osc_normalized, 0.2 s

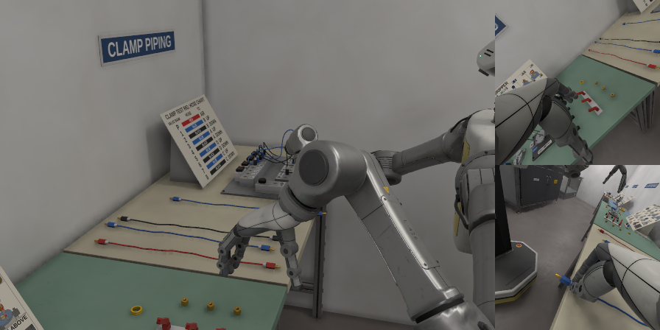R 539 -118 877, -15 -3 -99, -17 98 -1, 0, tips 17 43 133, 18 56 133, 7 47 73, -11 45 64. L 403 529 1052, 0 0 -100, -100 0 0, 104, tips 9 10 133, 25 -112 135, 7 -113 135, -11 -113 131. Base. Camera 120 1146 1469, 43 -85 -32, -89 -45 -1

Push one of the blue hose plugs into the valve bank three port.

[-0.046, -0.008, -0.001, 0.000, 0.000, 0.000, 1.00, 0.000, 0.000, 0.000, 0.000, 0.000, 0.000, 0.000, 0.001, -0.008, 0.000, 0.006, -0.006, 0.000, 0.000, 0.000, 0.000, 0.000, 0.000, -1.00, 0.000, 0.000, 0.000, 0.000, 0.000, 0.000, 0.000, 0.000, 0.000, 0.000, 0.000, 0.000, 0.000, 0.000, 0.000]
